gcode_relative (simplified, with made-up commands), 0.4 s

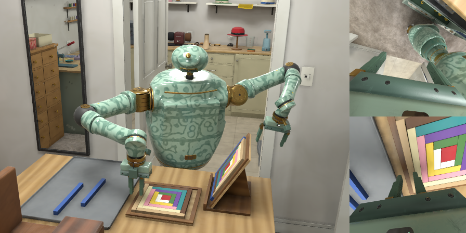R 503 -309 56, 1 -1 -100, 41 91 0, 28. L 259 362 111, -22 -15 -96, -21 -96 20, 110. Base. Camera 1760 -455 806, -92 21 -33, 22 98 2

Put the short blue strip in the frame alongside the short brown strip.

T1 G91 G1 X-37.7 Y-82.3 Z8.6 A0.2 B0.3 C-1.1 S28.4
